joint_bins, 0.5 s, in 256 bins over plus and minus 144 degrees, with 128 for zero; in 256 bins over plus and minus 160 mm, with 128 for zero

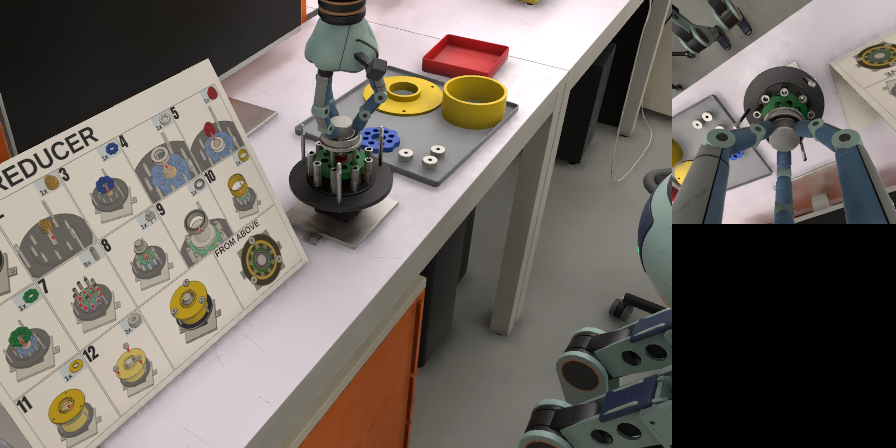R joints -21 27 100 -4 45 -7, 456 177 159, 0 0 -100, 87 50 0, 30, tips 0 -22 147, 20 12 147, -21 12 147. Torso joints 253. Base. Camera -3 918 657, 42 -67 -61, -85 -53 0

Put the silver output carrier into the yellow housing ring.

130 122 128 129 134 125 27 128 129 128 125 126 126 131 126 126 128 128 128 128
